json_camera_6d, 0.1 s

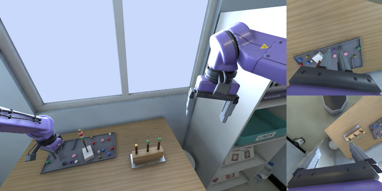R 202 62 387, 0 86 51, -97 -13 21, 94. L -425 307 599, 1 86 51, -97 -13 22, 25. Base. Camera 699, 0 -86 -51
{"right": {"position": [0.202, 0.062, 0.387], "rotation": [-0.247, 0.497, -0.832, -0.969, -0.129, 0.210], "gripper": 0.094}, "left": {"position": [-0.425, 0.307, 0.599], "rotation": [-0.254, 0.495, -0.831, -0.967, -0.125, 0.221], "gripper": 0.025}, "base": [0.000, 0.000, 0.000]}

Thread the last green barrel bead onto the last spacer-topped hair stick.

{"right": {"position": [0.202, 0.062, 0.387], "rotation": [-0.248, 0.496, -0.832, -0.969, -0.129, 0.211], "gripper": 0.094}, "left": {"position": [-0.497, 0.327, 0.623], "rotation": [-0.177, 0.502, -0.847, -0.984, -0.093, 0.151], "gripper": 0.025}, "base": [0.000, 0.000, 0.000]}
